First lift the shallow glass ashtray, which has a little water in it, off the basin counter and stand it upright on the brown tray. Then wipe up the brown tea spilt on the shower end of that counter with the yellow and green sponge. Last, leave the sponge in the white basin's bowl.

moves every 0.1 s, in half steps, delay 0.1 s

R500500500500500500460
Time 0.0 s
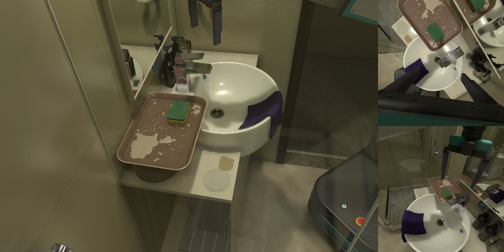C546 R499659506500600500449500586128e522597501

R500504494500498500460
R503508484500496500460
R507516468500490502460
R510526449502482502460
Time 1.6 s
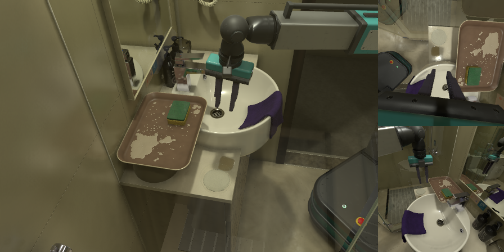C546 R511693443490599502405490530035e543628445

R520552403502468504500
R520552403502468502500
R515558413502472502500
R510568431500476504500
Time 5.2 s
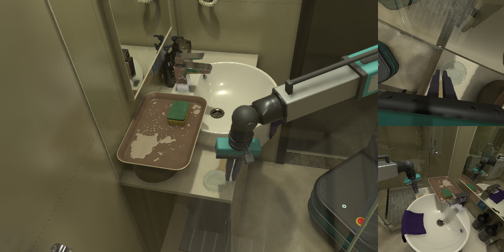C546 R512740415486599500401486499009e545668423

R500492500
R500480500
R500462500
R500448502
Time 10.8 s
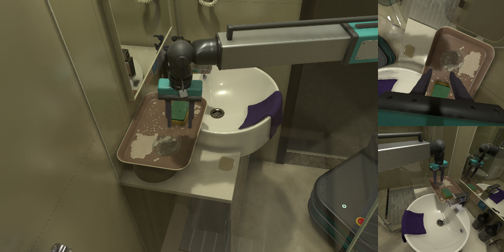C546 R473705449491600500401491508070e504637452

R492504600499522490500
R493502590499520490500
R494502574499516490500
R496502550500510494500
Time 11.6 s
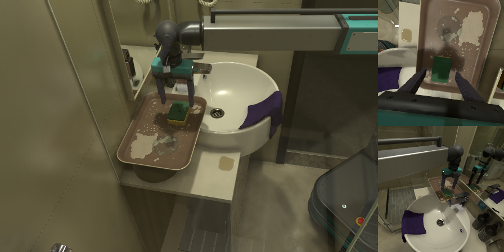C546 R471706473500600500403500524090e496638472

R500510500
R500524500
R498542500
R498554502500500500460
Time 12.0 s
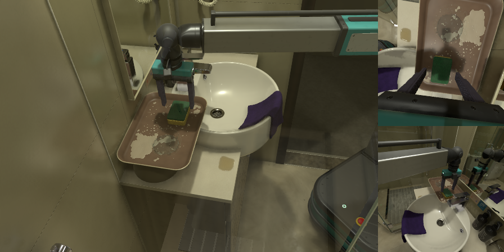C546 R471709473500600500403500524090e496640472

R498548502500500500460
R500532502500500500460
R500516500
hold
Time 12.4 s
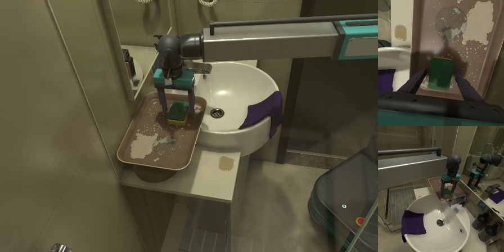C546 R471718473500600500403500524072e495649473

R500500500500500500476
hold
hold
R500500500500500500495
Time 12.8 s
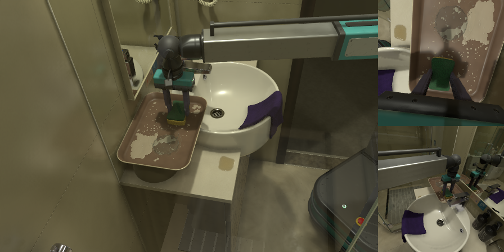C546 R471718473500600500403500524052e495649473

hold
hold
hold
R500490500500500500497
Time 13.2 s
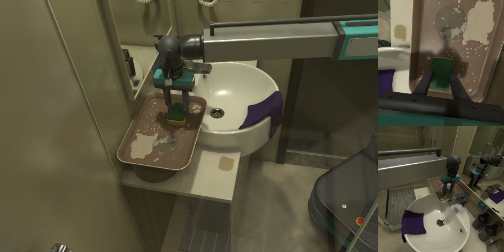C546 R471718473500600500403500524049e496648473

R500478500
R500458500500500500497
R500448500
R500454500500500500497
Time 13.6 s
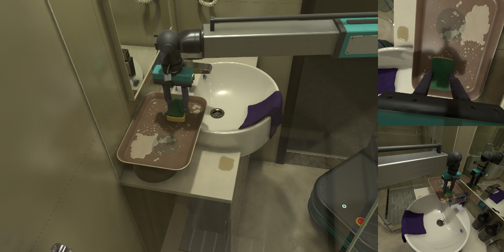C546 R471710473500600500403500524048e496642473

R500468500
R500484500500500500497
hold
R500500500500500500497
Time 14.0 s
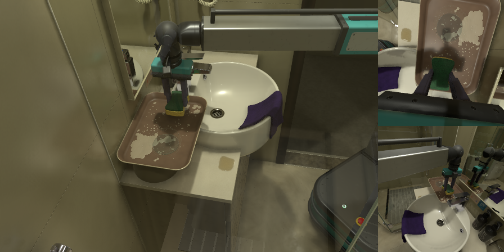C546 R471706473500600500403500524046e496638473

hold
R498500500500500500497
hold
R500500498500500500497
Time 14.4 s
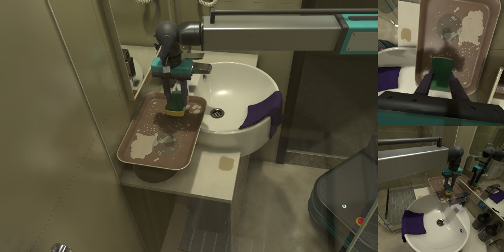C546 R471706473500600500403500524045e495638473

R507500491
R516500477500498500500
R532500456500494500500
R545500437500490500497
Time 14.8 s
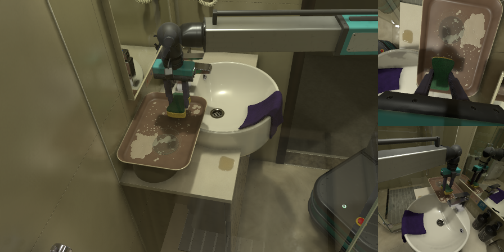C546 R474706468500600500403500523044e499638468

R557500422500488500500
R563502413500488500500
R568502407500488500500
R568502407500488500500
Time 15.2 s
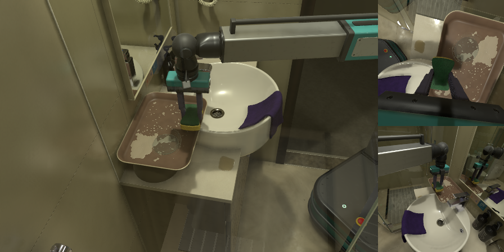C546 R487707450500600500401500514044e512638452

R566502409500486500500
R564508409500488498500
R557526412498490498500
R551546418498492500500
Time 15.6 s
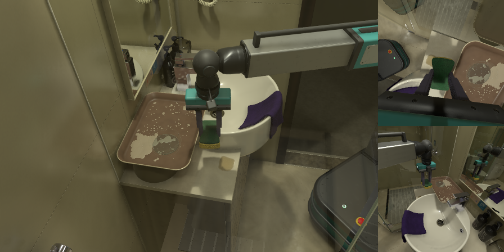C546 R500709431500600500400500505044e525641435

R538568429500494500500
R527584436
R517590445
R512588455
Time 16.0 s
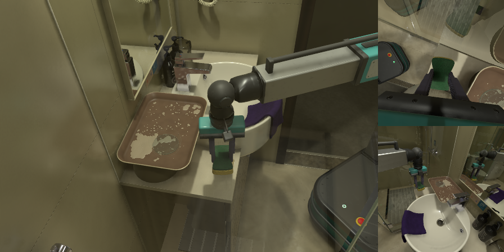C546 R507726417500600501400500502044e531655423

R508574471
R505560486
R502546498
R503534506
